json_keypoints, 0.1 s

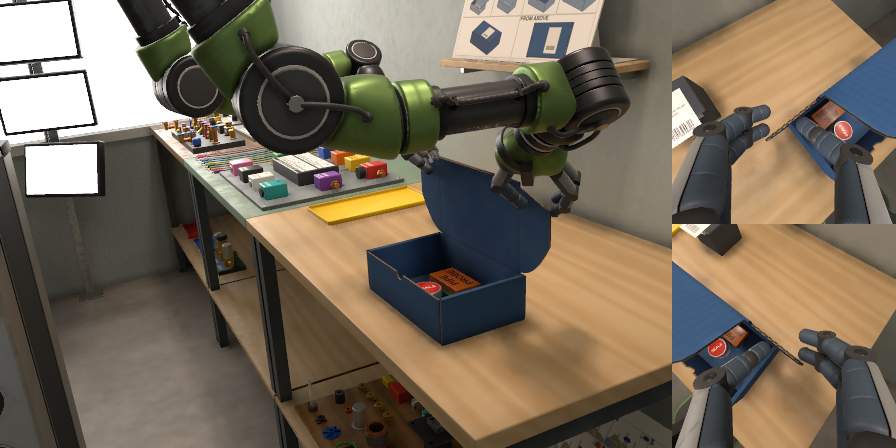R 648 -101 1006, 42 45 -79, 75 -66 2, 30, tips 0 -23 145, 12 25 146, -12 23 147. L 615 198 1007, 51 -35 -79, -58 -81 -2, 28, tips 0 22 146, 12 -23 147, -12 -23 147. Base. Camera 130 -853 1301, 26 91 -33, 95 -30 -9
{"right": {"points": [598.1, -155.1, 1100.9, 629.6, -84.7, 1005.6, 667.1, -118.0, 1006.6], "thumb": [0.0, -23.4, 145.3], "index": [11.5, 24.6, 146.3], "middle": [-11.5, 23.0, 146.7]}, "left": {"points": [554.1, 239.7, 1101.3, 600.8, 178.5, 1006.1, 628.9, 217.8, 1006.9], "thumb": [0.0, 22.4, 145.7], "index": [11.5, -23.0, 146.6], "middle": [-11.5, -23.1, 146.6]}, "base": [0.0, 0.0, 0.000]}

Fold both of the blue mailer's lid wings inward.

{"right": {"points": [596.6, -155.2, 1101.1, 631.1, -87.6, 1005.8, 662.3, -115.4, 1006.6], "thumb": [0.0, -18.4, 145.3], "index": [11.5, 20.6, 146.3], "middle": [-11.5, 18.0, 146.7]}, "left": {"points": [553.7, 239.8, 1101.1, 603.3, 182.5, 1006.0, 625.8, 214.0, 1006.7], "thumb": [0.0, 16.4, 145.7], "index": [11.5, -18.0, 146.6], "middle": [-11.5, -18.1, 146.5]}, "base": [-0.2, -0.1, 0.000]}
